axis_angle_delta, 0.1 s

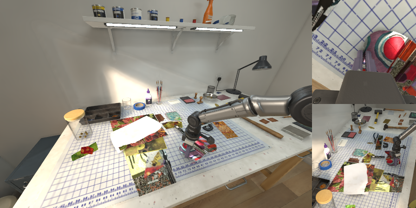R 381 210 13, -1 2 -100, 64 -77 -2, 5. Camera 87 474 530, 83 -25 -49, -29 -96 0

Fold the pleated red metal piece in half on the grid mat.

position: -0.1 -0.1 -0.2; rotation: -0.38 -0.92 -0.05 0.1; gripper: 0.2
